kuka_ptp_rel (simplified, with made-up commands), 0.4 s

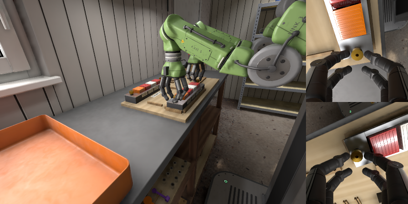R joints -8 -14 27 102 116 153 55, 402 -152 931, 0 0 -100, 35 94 0, 28, tips 18 -22 147, 18 22 147, -18 19 146, -18 -19 146. L joints -6 -11 18 110 112 157 104, 392 163 931, 0 0 -100, -97 25 0, 28, tips 18 22 146, 18 -22 146, -18 -18 145, -18 18 146. Torso joints 822. Base. Camera 155 652 1152, 52 -75 -40, -83 -55 -6

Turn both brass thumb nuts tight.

R: PTP_REL {A1 -1.19, A2 -1.42, A3 3.59, A4 -3.06, A5 1.20, A6 -1.49, A7 -19.46}
R: GRIP(27.1)
R: SET_middle({middle_x 0.0, middle_y 1.6, middle_z 0.4})
R: SET_ring({ring_x 0.0, ring_y -1.4, ring_z 0.4})
L: PTP_REL {A1 -0.11, A2 1.04, A3 -4.02, A4 3.58, A5 -1.48, A6 1.64, A7 20.46}
L: GRIP(27.9)
L: SET_middle({middle_x 0.0, middle_y -1.0, middle_z 0.4})
L: SET_ring({ring_x 0.0, ring_y 0.9, ring_z 0.1})
